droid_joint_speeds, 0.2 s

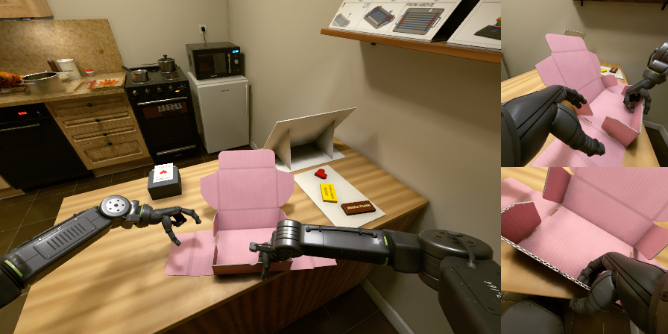R joints 57 39 -90 109 49 -66 85, 412 -60 862, -41 26 -88, 90 -3 -43, 28, tips 13 13 104, 19 53 105, 6 55 105, -8 34 55, -18 33 49. L joints 47 52 -63 84 124 -51 -19, 499 159 953, -40 -61 -68, -82 58 -3, 71, tips 13 2 104, 20 -81 105, 5 -81 105, -9 -34 56, -18 -33 50. Torso joints 804. Base. Head -4 39. Camera 139 -5 1485, 77 -5 -63, -7 -100 0

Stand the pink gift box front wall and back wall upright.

[0.03, -0.05, 0.05, -0.17, 0.32, -0.02, -0.14, 0.68, -0.008, 0.030, 0.000, 0.000, 0.031, 0.000, 0.000, 0.016, 0.000, 0.000, 0.000, 0.000, -0.001, 0.000, 0.005, -0.29, -0.20, 0.23, -0.36, 0.39, 0.17, -0.11, 0.12, 0.000, 0.000, 0.000, 0.000, 0.000, 0.000, 0.000, 0.000, 0.000, 0.000, 0.000, 0.000, 0.000, 0.000, 0.000, 0.000, 0.000, 0.000, 0.00, 0.00, 0.00]
